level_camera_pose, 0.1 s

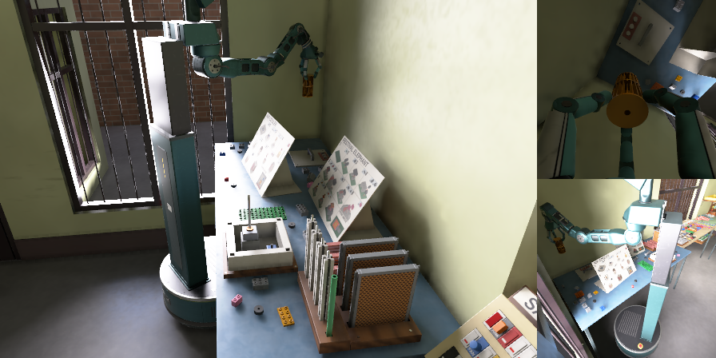R 215 388 2038, 0 100 0, -99 0 -12, 52, tips 0 -33 152, 31 18 152, -29 17 152. Base. Camera 1565, 0 44 90, 100 1 0
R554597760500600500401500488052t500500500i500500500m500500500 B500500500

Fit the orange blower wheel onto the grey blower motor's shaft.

R553596759501600500401501488037t500521492i473485488m525485489 B471500483
